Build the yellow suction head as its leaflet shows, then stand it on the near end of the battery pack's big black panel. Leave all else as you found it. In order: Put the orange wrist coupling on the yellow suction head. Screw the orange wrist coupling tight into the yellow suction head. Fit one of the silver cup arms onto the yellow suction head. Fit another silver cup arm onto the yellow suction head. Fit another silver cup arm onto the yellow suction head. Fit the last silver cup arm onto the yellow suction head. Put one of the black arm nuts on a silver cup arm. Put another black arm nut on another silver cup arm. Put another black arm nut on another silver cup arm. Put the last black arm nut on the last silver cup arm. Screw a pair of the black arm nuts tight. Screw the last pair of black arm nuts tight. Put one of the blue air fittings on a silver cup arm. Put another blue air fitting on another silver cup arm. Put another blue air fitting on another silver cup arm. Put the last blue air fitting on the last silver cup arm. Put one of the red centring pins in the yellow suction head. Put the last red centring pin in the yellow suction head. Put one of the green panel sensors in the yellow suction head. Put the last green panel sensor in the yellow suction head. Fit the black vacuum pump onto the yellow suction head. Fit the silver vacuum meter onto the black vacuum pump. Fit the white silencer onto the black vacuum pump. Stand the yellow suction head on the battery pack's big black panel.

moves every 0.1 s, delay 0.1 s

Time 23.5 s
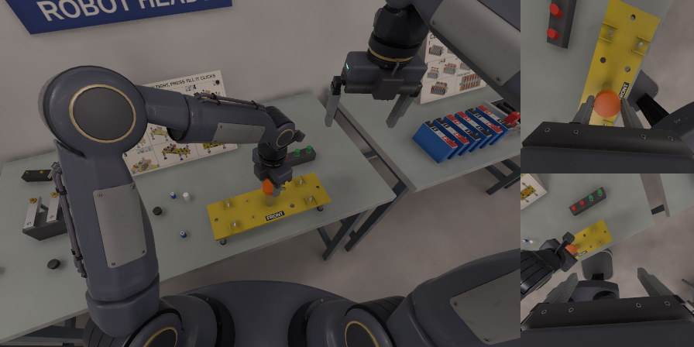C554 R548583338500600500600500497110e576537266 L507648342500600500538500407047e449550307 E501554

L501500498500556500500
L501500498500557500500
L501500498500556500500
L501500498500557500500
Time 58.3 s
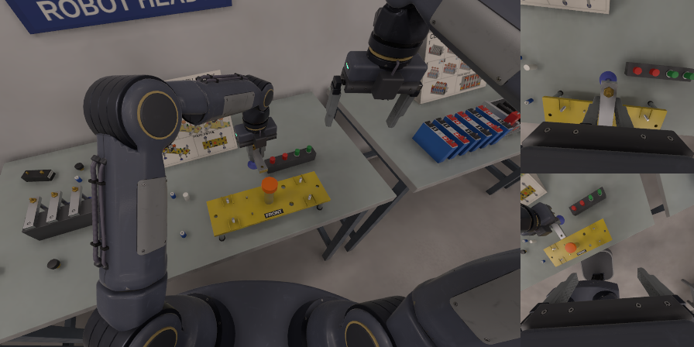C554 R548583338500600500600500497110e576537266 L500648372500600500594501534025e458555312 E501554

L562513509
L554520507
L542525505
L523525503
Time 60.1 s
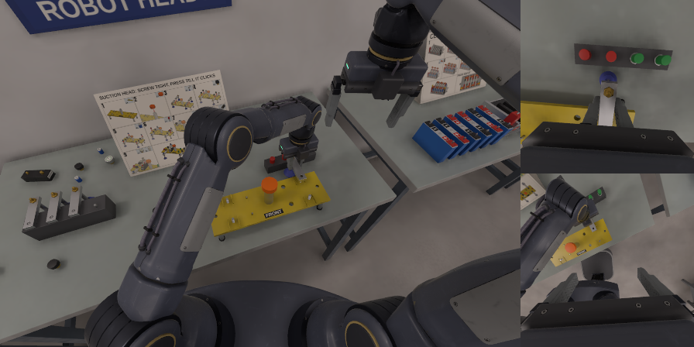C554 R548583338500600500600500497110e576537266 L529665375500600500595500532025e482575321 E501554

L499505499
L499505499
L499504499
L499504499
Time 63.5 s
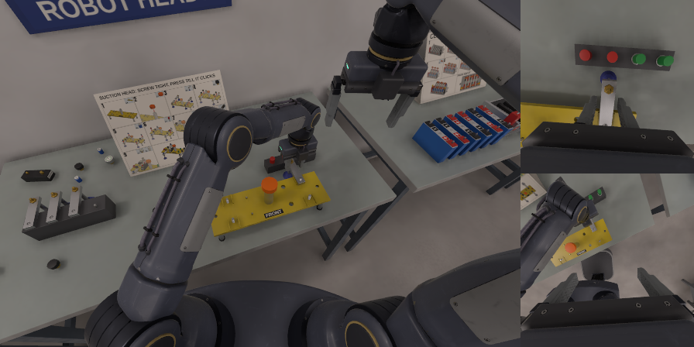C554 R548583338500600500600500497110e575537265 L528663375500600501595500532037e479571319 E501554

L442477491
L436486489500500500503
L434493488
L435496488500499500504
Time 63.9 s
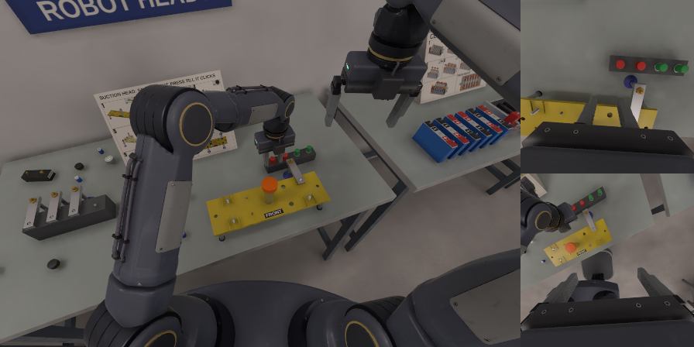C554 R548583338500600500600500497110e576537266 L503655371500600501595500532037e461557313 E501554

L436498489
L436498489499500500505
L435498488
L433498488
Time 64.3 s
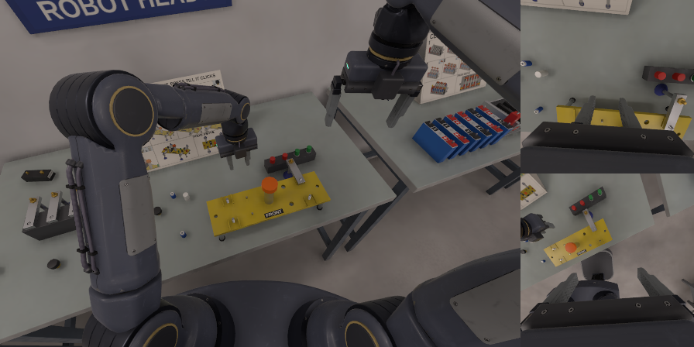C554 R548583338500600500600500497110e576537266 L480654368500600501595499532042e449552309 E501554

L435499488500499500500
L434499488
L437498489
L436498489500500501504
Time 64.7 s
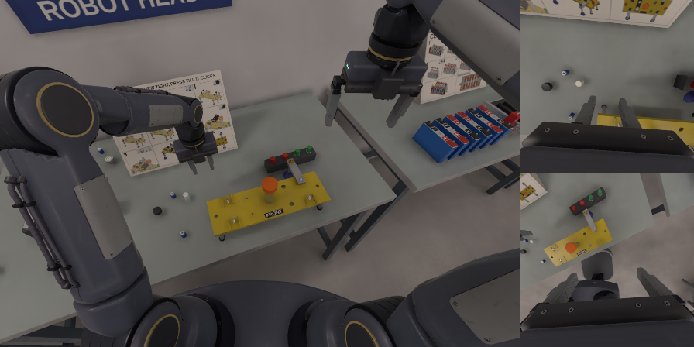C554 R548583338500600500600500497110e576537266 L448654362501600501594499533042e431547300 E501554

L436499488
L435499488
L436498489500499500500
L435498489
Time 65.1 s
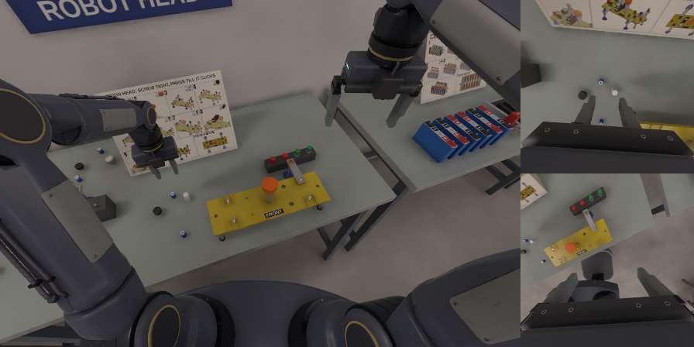C554 R548583338500600500600500497110e576537266 L421653358500600501594499533046e421547294 E501554

L436498488
L434498488
L436498488
L436499489
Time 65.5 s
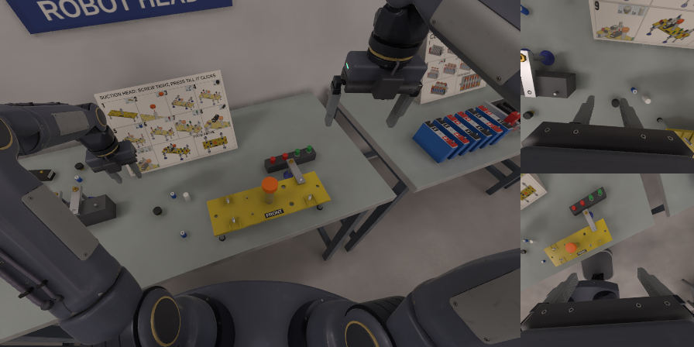C554 R548583338500600500600500497110e576537266 L393653354501600501594499533046e413550292 E501554

L437501489
L438503489
L442505489
L451507491
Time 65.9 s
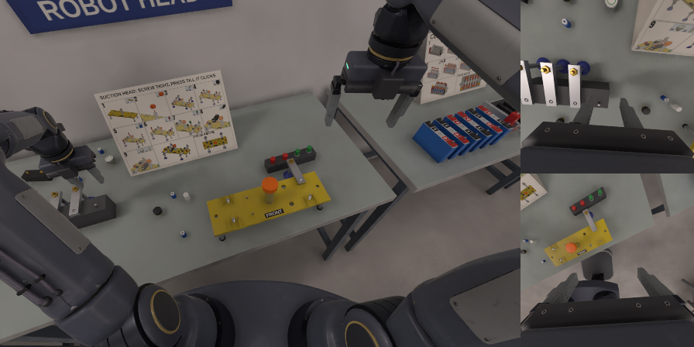C554 R548583338500600500600500497110e576537266 L366654350501600501594499533046e404557294 E501554

L466510493
L481512496
L492507498
hold
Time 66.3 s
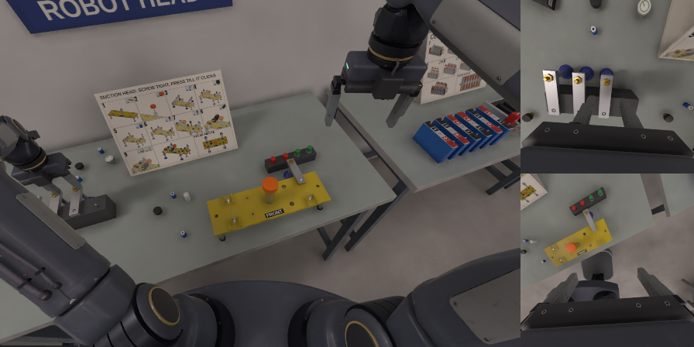C554 R548583338500600500600500497110e576537266 L354658348501600501594499533046e399562295 E501554

hold
hold
L502512500
L502524500499500500500
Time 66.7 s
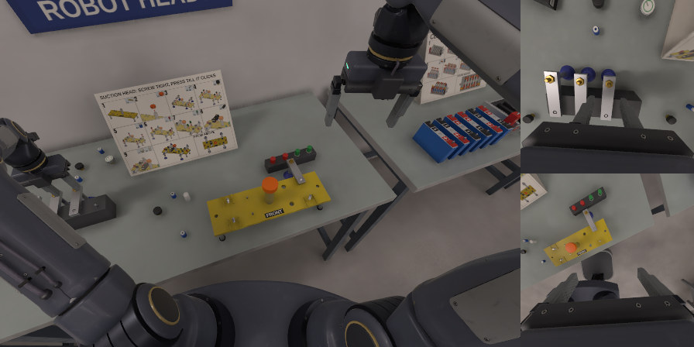C554 R548583338500600500600500497110e576537266 L353660348500600501594500533046e398563296 E501554

L502527499
L501521499
L501512499
L501503499
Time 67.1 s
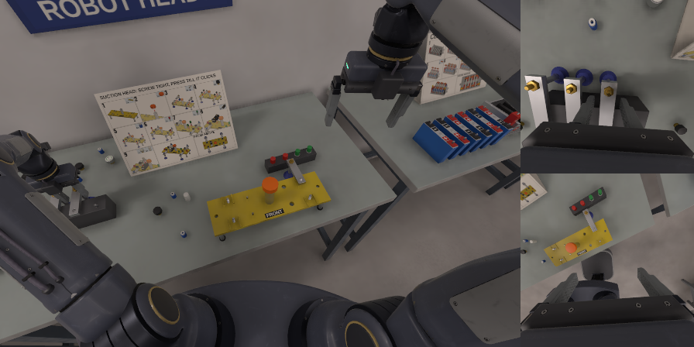C554 R548583338500600500600500497110e576537266 L353670348501600500594500533046e397568299 E501554

hold
L501499499500500500460
L501499499500500500460
L501499499500500500460
hold
L501499499500500501460
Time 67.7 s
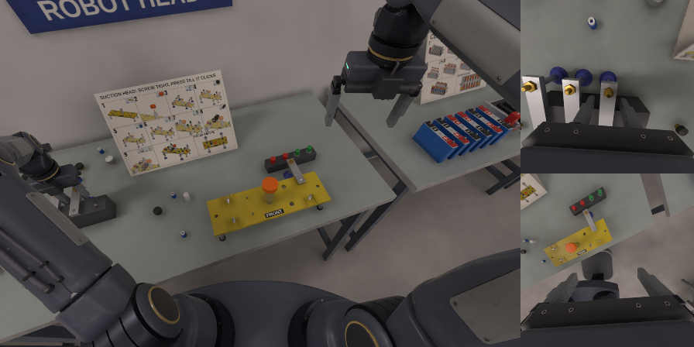C554 R548583338500600500600500497110e576537266 L353670348501600500594500533032e397568299 E501554

hold
hold
hold
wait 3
R509507496500500500496 L501486499
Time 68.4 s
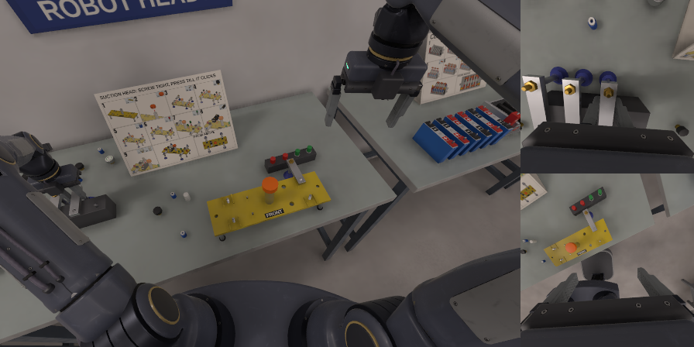C554 R548583338500600500600500497110e576537266 L353670348500600499594500533025e397568299 E501554

R519516492500501500484 L502472499501501500500
R531525487 L505456497501505500500
R538532485500501500467 L512447495500511500500
R542537484500502500500 L524446492500515500500
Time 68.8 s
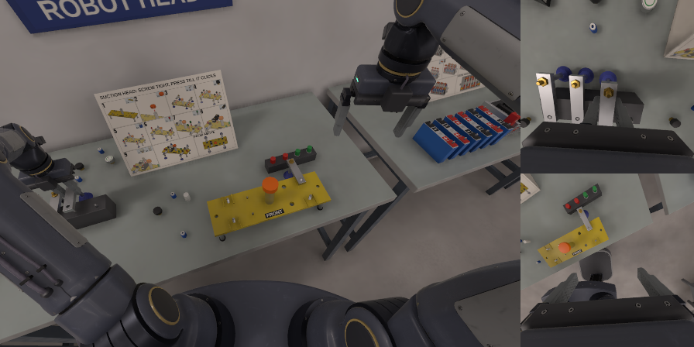C554 R557591335500600500600500496098e579537258 L355657347500600500596500529025e401559293 E501554

R544539484501503500468 L536452487500518500500
R545540483 L548464483500520500500
R544539482500502500487 L555476481499522500500
R544540483500503500500 L560486480499524499500
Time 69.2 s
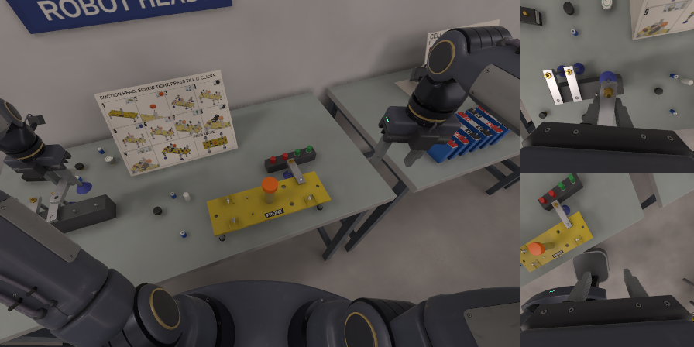C554 R575608328500600500600500493052e579537250 L371639342500600500600500502025e410546280 E501554

R543539484500503500500 L560493479500525499500
R543539483500503500500 L561496479500526499500
R542537483 L560496479500527500500
R538534485500502499500 L559496479500528500500
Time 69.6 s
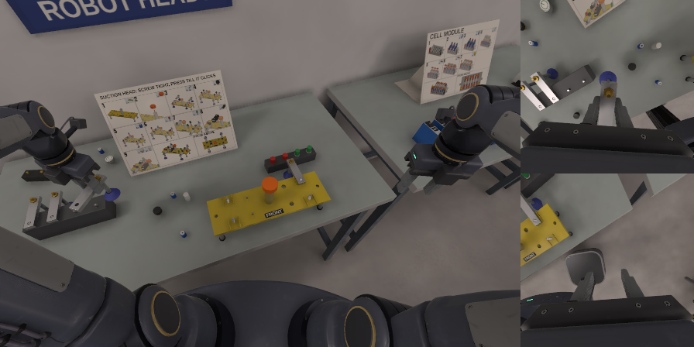C554 R591623322499600500599501489050e579537250 L393637334500600500595500469025e416540269 E501554

R533529487 L560497479500529500500
R525522490 L561497479499530499500
R517514493 L561497480499530499500
R508507496 L561497483500531499500
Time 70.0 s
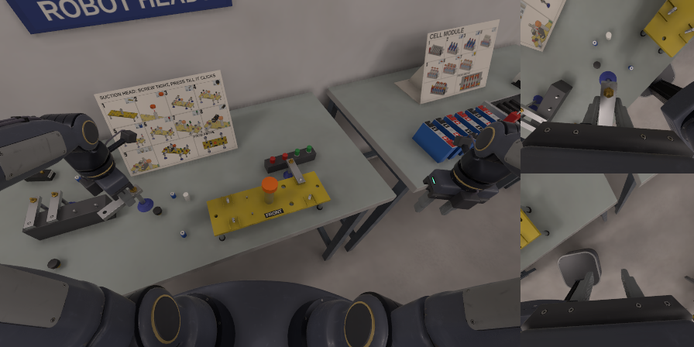C554 R606637317500600500599500487050e580537255 L421635325499600500570500429025e420537256 E501554

L561497486500531499500
L563498490500532499500
L564498493499532500500
L563498498500531500500
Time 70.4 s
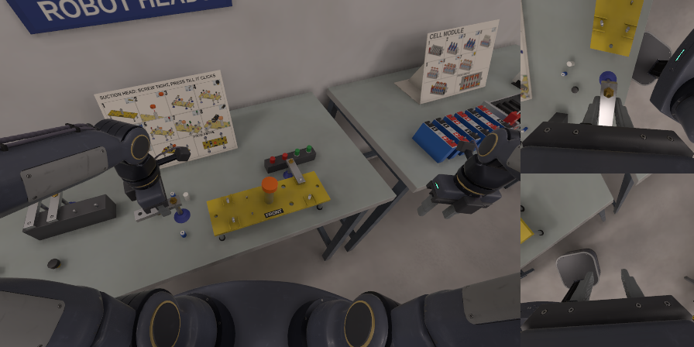C554 R607638316500600500599500487050e581537256 L447635319499600500531500405025e420537259 E501554

L564499502500532499500
L565499505499532499500
L563499508499530499500e513508553
L562499510500529499500
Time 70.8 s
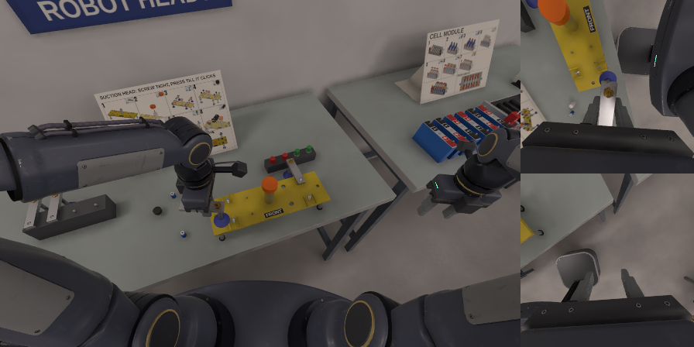C554 R607638316500600500599500487050e580537256 L471634320499600500490500401025e423538272 E501554

L562499511500529498500
L563499511500529499500
L563500511500528499500
L562500511500526499500
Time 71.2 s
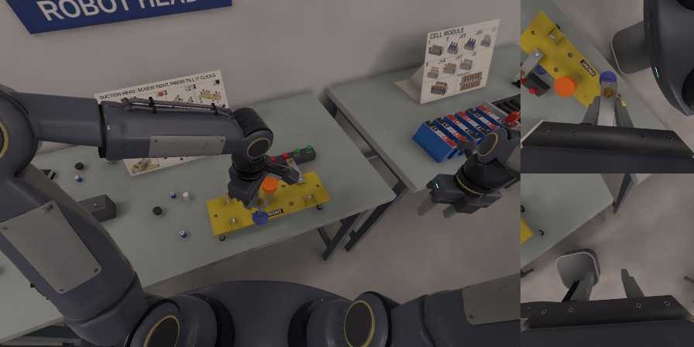C554 R607638316500600500599500487050e580537255 L501634325499600500445499417025e438544298 E501554

L563502511501525499500
L560507511501523499500
L558515511500522499500
L551528509500520499500
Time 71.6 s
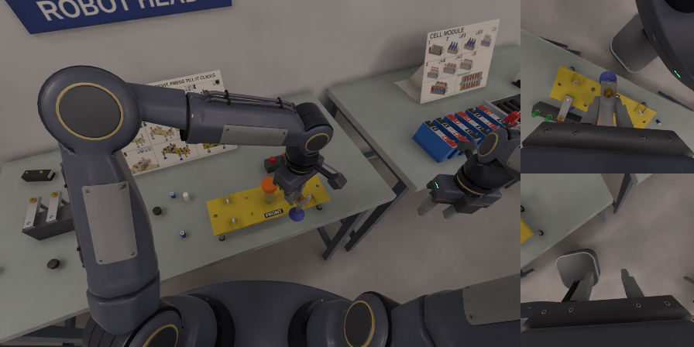C554 R607638316500600500599500487050e580537255 L527636329499600500418499442025e458555312 E501554

L541539507501518499500
L526545505501515499500
L514545503500512499500
L504536502500507499500
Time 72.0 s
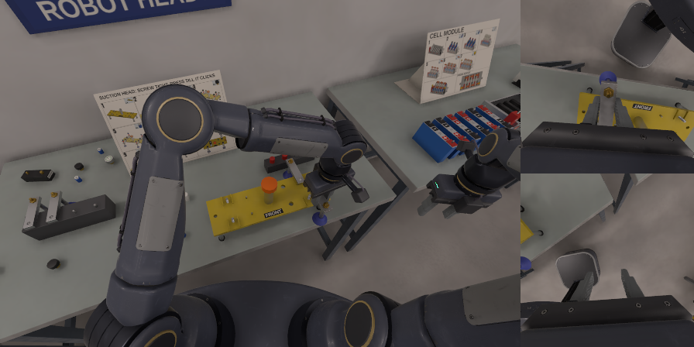C554 R607638316500600500599500487050e580537255 L542651332499600500407499462025e470564318 E501554

L500523501
L498511499
L499504499500500500500
hold
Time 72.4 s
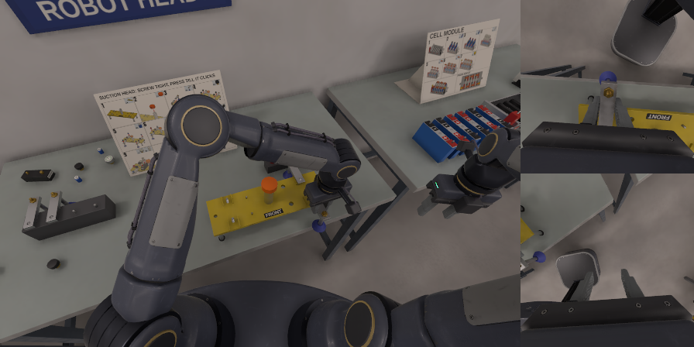C554 R607638316500600500599500487050e580537255 L543662332500600500405500468025e473570321 E501554

hold
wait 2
L498498499
R498498498 L497499499
hold
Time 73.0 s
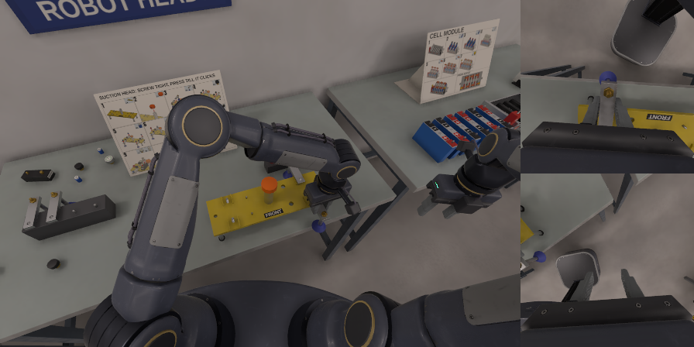C554 R607638316500600500599500487050e580537255 L543662332500600500405500468025e473570321 E501554

L498499499
hold
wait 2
L499501500
L499503500
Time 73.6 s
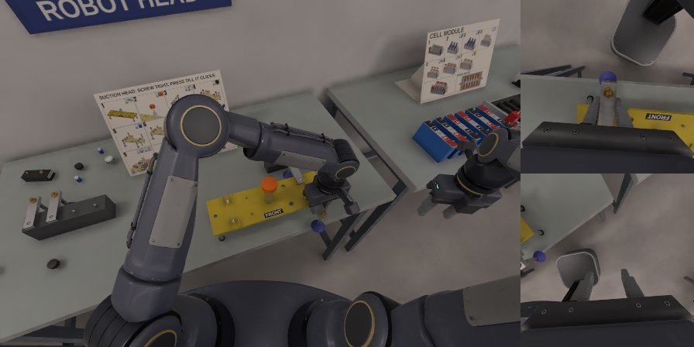C554 R607637316500600500599500487050e580537255 L543662332500600500405500468025e473570321 E501554

L499504500
L499504499
L499505499
L499505499
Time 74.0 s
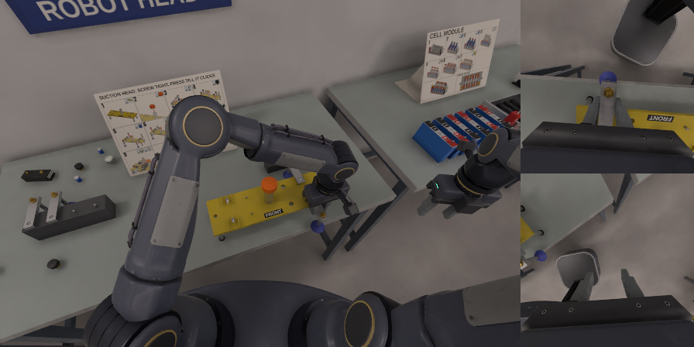C554 R607637316500600500599500487050e580537255 L543665333500600500405500468025e474571322 E501554

L499505499
L498505499
L498505499
L499504499
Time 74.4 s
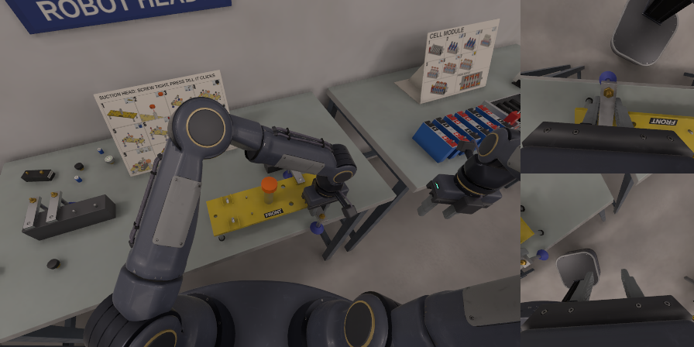C554 R607637316500600500599500487050e580537255 L543667333500600500405500468025e474572322 E501554

L499504499
L499505499
L499505499
L499499499
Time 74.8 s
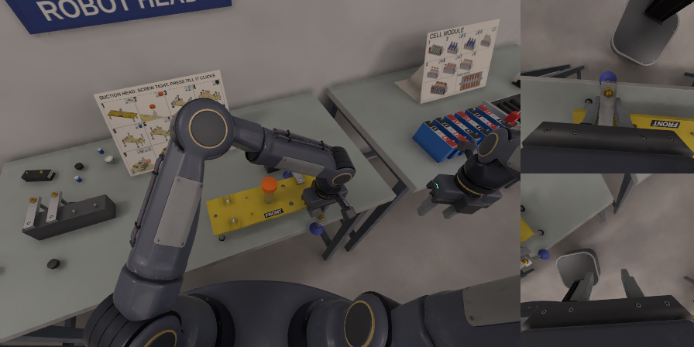C554 R607637316500600500599500487050e580537255 L543669333500600500405500468025e475573323 E501554

hold
L499496499
hold
hold
